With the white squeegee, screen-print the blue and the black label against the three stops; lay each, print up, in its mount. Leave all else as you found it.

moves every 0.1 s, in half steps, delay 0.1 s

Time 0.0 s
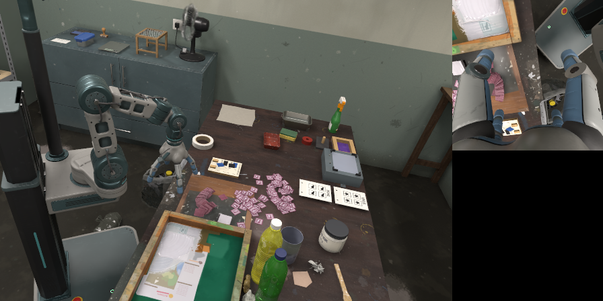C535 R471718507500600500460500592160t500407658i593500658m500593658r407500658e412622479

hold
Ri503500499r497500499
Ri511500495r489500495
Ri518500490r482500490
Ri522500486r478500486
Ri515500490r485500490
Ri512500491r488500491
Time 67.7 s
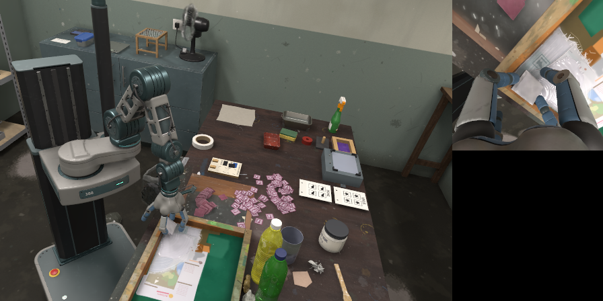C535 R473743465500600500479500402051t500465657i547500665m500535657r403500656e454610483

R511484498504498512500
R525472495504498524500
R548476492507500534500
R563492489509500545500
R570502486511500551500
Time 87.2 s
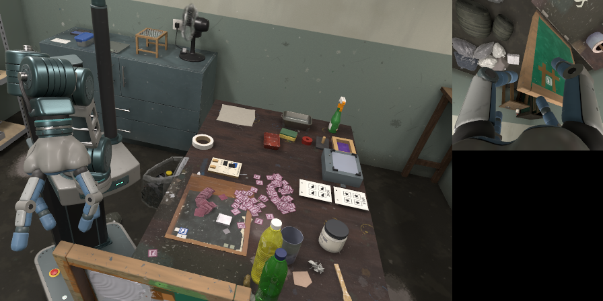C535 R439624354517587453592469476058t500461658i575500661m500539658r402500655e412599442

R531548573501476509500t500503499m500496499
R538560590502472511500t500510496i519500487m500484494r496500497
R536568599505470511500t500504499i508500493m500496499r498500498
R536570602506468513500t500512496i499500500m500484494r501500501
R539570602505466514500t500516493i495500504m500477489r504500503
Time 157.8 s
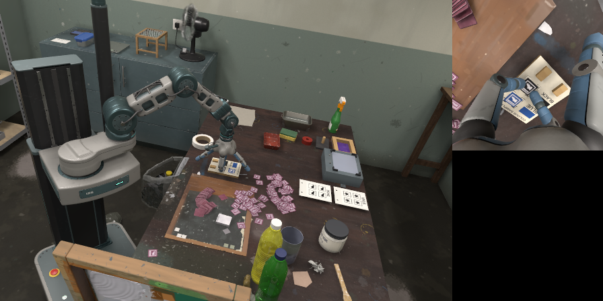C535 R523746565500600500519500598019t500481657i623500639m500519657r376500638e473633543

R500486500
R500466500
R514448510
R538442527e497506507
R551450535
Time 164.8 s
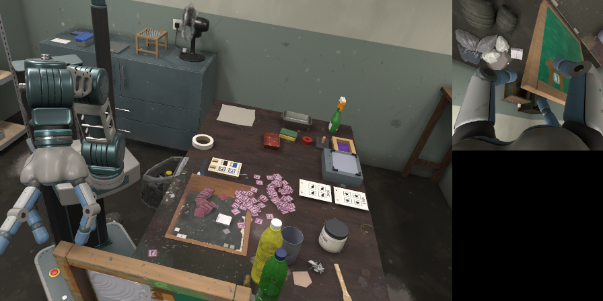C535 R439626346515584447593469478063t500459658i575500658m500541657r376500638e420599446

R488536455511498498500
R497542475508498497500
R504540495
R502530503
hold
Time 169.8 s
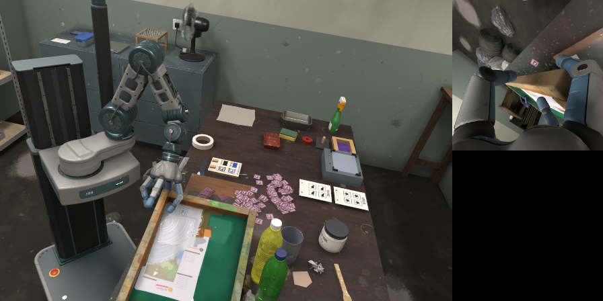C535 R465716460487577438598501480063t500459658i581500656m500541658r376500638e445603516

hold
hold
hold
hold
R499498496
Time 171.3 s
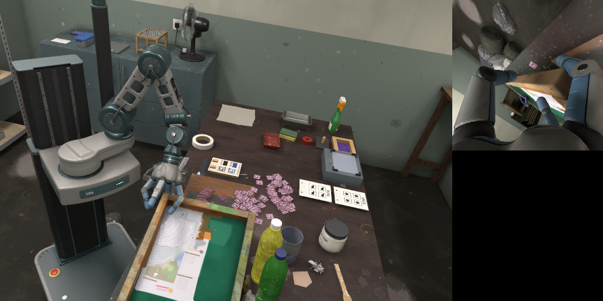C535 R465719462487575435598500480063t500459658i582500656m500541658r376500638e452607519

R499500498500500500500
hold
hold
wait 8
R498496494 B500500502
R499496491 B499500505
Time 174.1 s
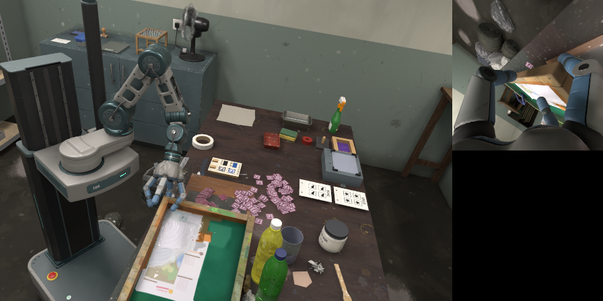C535 R467719466490575435599500485063t500459658i585500655m500541658r376500638e451607524

R492496467500510500500 B498500514
R492498471502508499500 B498500511
R494498473502506499500 B499500508
R493498476500504500500 B499500505
R494496477498504501500
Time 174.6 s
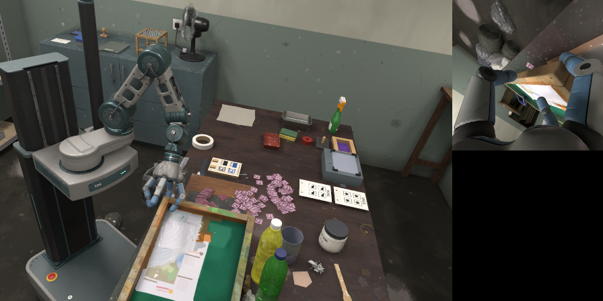C535 R466719465489575435599500483063t500459658i589500654m500541658r376500638e451607523

R494496480
R492498481499504498500
R493498483
hold
R495496486497502502500
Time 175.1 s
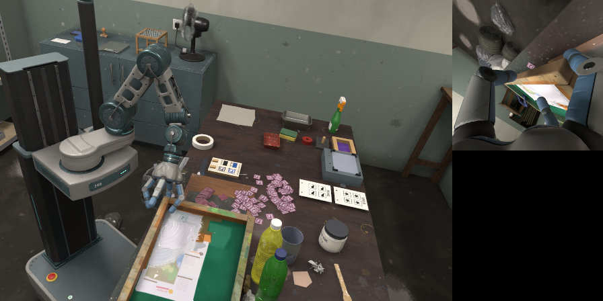C535 R465719464488576436598500481063t500459658i595500651m500541658r376500638e450607522

hold
hold
R498494494491500501500
R497490492483500504500e510518522
R497490492477500506500
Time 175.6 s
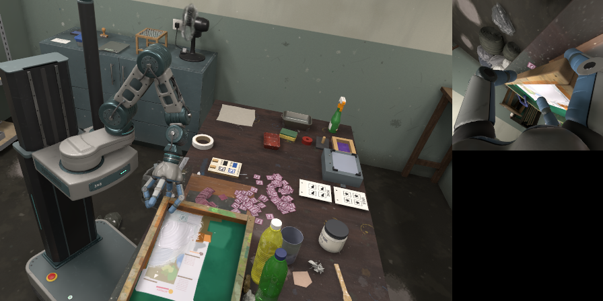C535 R465719464487575435598500481063t500459658i596500651m500541658r376500638e451607523

R497490492476500504500
R497494492476502504500
R497496492476502504500
hold
R495496486489500502500
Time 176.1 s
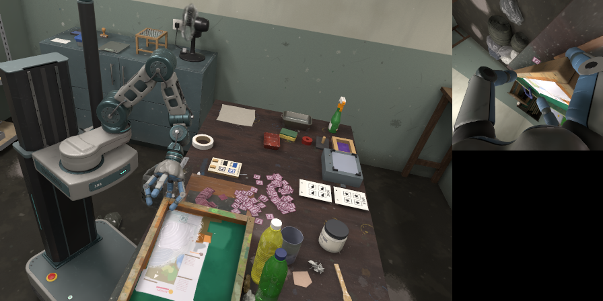C535 R466717465485563424598500481063t500459658i598500650m500541658r376500638e456614530

hold
hold
hold
R494508485
R493518486494504499500
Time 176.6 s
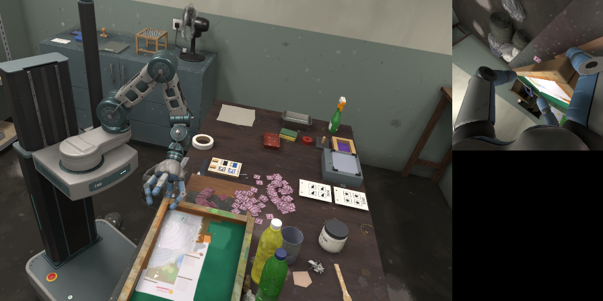C535 R466717466485562423598500482063t500459658i599500650m500541658r376500638e457615531

R494526487
R495530486496504501500
R495534486
R495534486496502501500
R495528486
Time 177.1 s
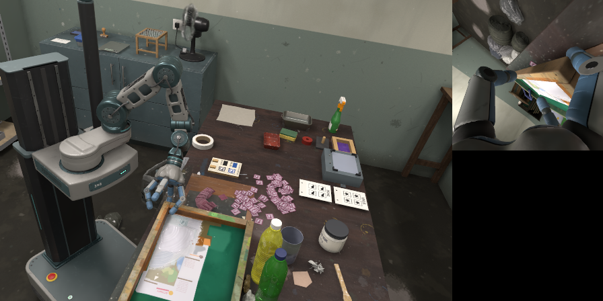C535 R466724466484562423598500480063t500459658i599500649m500541658r376500638e462620531

R494522485496502501500
R496516483
R496512483496502501500
R496510491498502501500
R498508497
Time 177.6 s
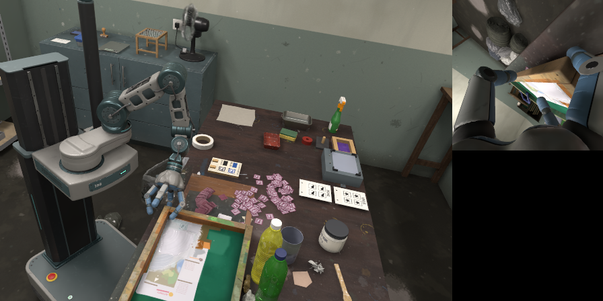C535 R466731467485563424598500480063t500459658i600500649m500541658r376500638e466625531

R501508502498500501500
R502508503500500500500
R502508506502500499500
R503508508502502499500
R504508509502502499500
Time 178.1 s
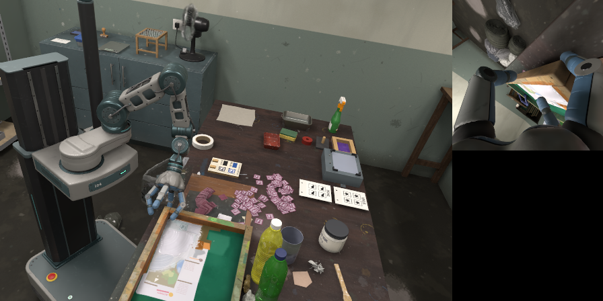C535 R466733469485565426598500480063t500459658i588500654m500541658r376500638e466626531

R504508509502500499500
R505506511503500498500
R505504511
R504502512
R502502511
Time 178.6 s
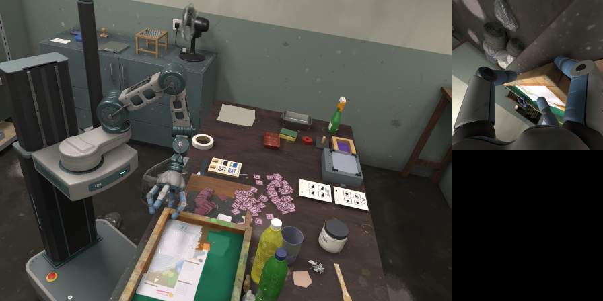C535 R467735472485567427598500480063t500459658i578500657m500541658r376500638e466626533

R502500511
R504498512
R504490517
R504484519
R502488513
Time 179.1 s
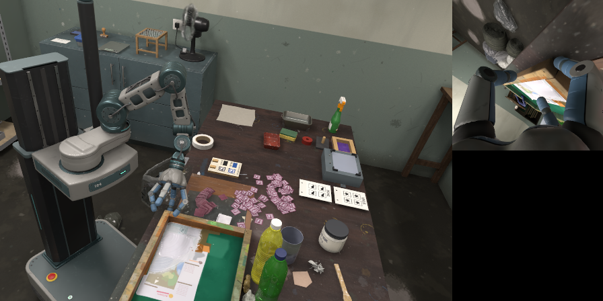C535 R468734475485567427598500480063t500459658i577500657m500541658r376500638e465626536

Ri499500500
hold
hold
R501478509507500500500t500488500i545500484m500512500
R508458519513500498500t500487500m500513500
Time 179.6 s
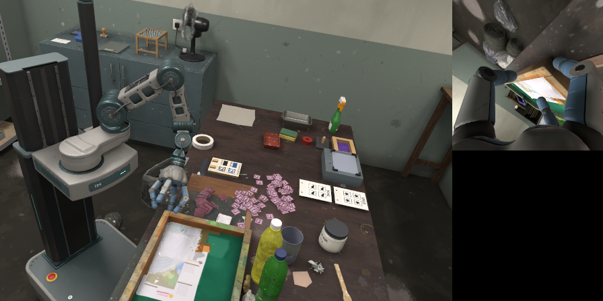C535 R468732477485567427598500480064t500458658i577500657m500541658r376500638e464624537

R533454533525500495500i536500484
R559464547534500493500
R578474553540500492500i507500494
R586482555543500492500e476478475
R586484555543500492500m500501500e489486474
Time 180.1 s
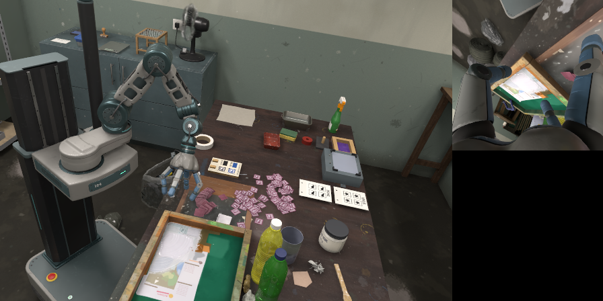C535 R481723489490585449598500480089t500446657i622500640m500554658r376500638e452610533

R581486551539500493500
R565490538532500493500
R545494527523500494500
R523496516512500496500
hold
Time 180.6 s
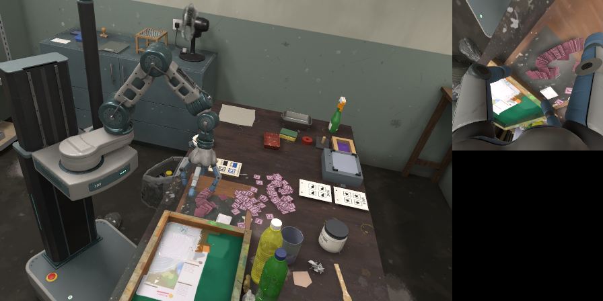C535 R498721500494596474598500480089t500446657i624500638m500554658r376500638e452608527

hold
hold
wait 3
R498502501
hold
hold
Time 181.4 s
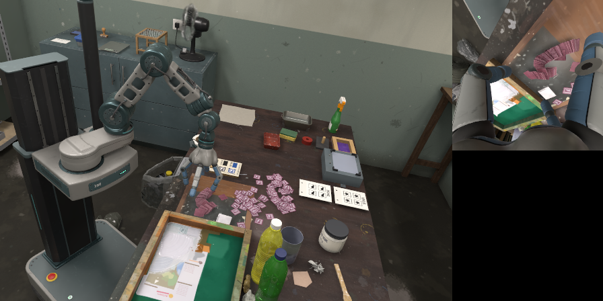C535 R498721501495597474598500480089t500446657i624500638m500554658r376500638e452608527

hold
hold
hold
hold
hold
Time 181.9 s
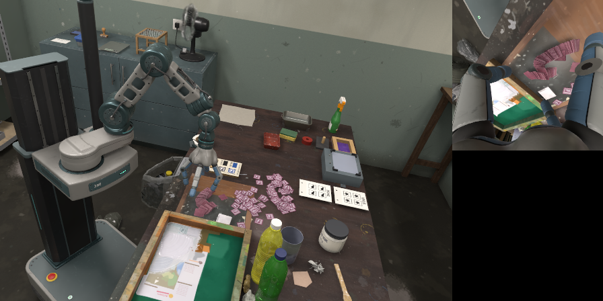C535 R498721501495597474598500480089t500446657i624500638m500554658r376500638e452608527

hold
hold
hold
hold
hold
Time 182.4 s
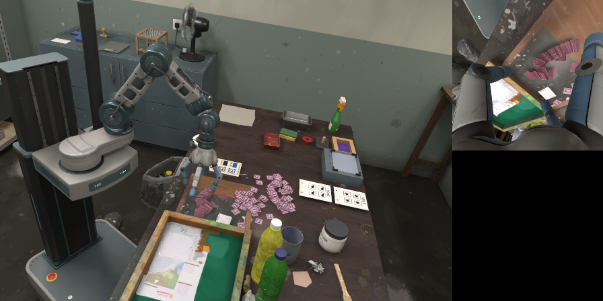C535 R498721501495597474598500480089t500446657i624500638m500554658r376500638e452608527

done
